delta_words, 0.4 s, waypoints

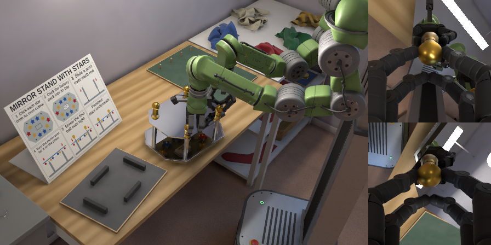R 219 1022 1351, 0 100 0, -100 0 5, 25, tips 18 -20 147, 18 21 147, -18 6 142, -18 -7 142. L 118 1022 1212, 0 100 0, -8 0 100, 25, tips 19 20 147, 18 -21 146, -18 -8 142, -18 5 142. Base. Camera 1172, 5 64 77, 100 -8 0

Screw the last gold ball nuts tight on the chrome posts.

R right 11 near 5 cw 38 close 14t500501500i500498499 L left 3 up 1 near 12 cw 36 close 14t500499500i500502500 B500500500
